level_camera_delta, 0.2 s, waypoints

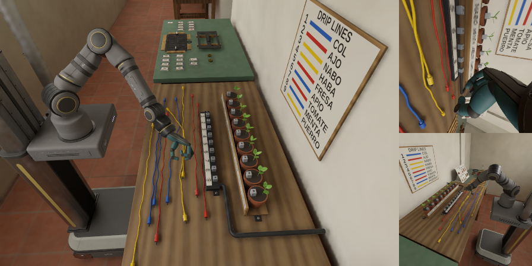R -72 693 552, -1 68 -73, 100 7 5, 12, tips 14 22 90, 14 57 92, 5 36 62. Base. Camera 1613, 0 70 71, 100 0 0

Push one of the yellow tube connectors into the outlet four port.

R498511492494500500499t500499500i500500499m500500500 B500500500
